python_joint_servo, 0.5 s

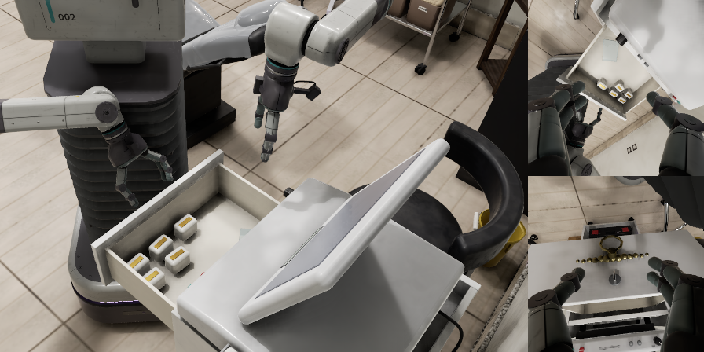R joints 64 22 -108 119 -159 64 160, 265 78 749, 32 41 -85, -71 70 7, 89, tips 0 -53 145, 12 52 146, -12 52 146. L joints -7 82 16 126 -91 89 30, 373 331 1011, 9 -13 -99, 99 -7 10, 86, tips 0 53 146, 12 -51 147, -12 -51 147. Torso joints 272. Camera 1142 204 1724, -68 12 -73, 10 99 7
right.servo_j([1.117, 0.385, -1.885, 2.082, -2.773, 1.114, 2.789])
right.gripper.move(0.089)
right.move_thumb(0.000, -0.053, 0.145)
right.move_index(0.012, 0.052, 0.146)
right.move_middle(-0.012, 0.052, 0.146)
left.servo_j([-0.123, 1.439, 0.286, 2.207, -1.580, 1.552, 0.525])
left.gripper.move(0.086)
left.move_thumb(0.000, 0.053, 0.146)
left.move_index(0.012, -0.051, 0.147)
left.move_middle(-0.012, -0.051, 0.147)
torso.move(0.272)

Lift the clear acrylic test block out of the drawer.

right.servo_j([1.244, 0.249, -1.715, 1.990, -2.355, 1.166, 2.495])
right.gripper.move(0.090)
right.move_thumb(0.000, -0.054, 0.145)
right.move_index(0.012, 0.053, 0.146)
right.move_middle(-0.012, 0.053, 0.146)
left.servo_j([-0.101, 1.656, 0.221, 2.215, -1.443, 1.363, 0.925])
left.gripper.move(0.090)
left.move_thumb(0.000, 0.055, 0.145)
left.move_index(0.012, -0.053, 0.146)
left.move_middle(-0.012, -0.053, 0.146)
torso.move(0.273)
